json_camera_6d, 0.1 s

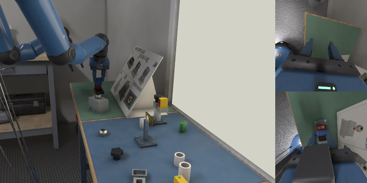R -210 -69 1280, -15 77 61, 95 -7 31, 35. L -363 -146 1429, 20 76 61, 92 -37 16, 52. Base. Camera 410, 3 -96 -29
{"right": {"position": [-0.210, -0.069, 1.280], "rotation": [-0.283, -0.629, 0.724, 0.948, -0.066, 0.312], "gripper": 0.035}, "left": {"position": [-0.363, -0.146, 1.429], "rotation": [-0.345, -0.530, 0.774, 0.916, -0.369, 0.156], "gripper": 0.052}, "base": [0.000, 0.000, 0.000]}

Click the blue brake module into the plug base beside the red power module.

{"right": {"position": [-0.210, -0.061, 1.283], "rotation": [-0.284, -0.632, 0.721, 0.948, -0.071, 0.311], "gripper": 0.025}, "left": {"position": [-0.363, -0.146, 1.429], "rotation": [-0.345, -0.530, 0.774, 0.916, -0.369, 0.156], "gripper": 0.052}, "base": [0.000, 0.000, 0.000]}
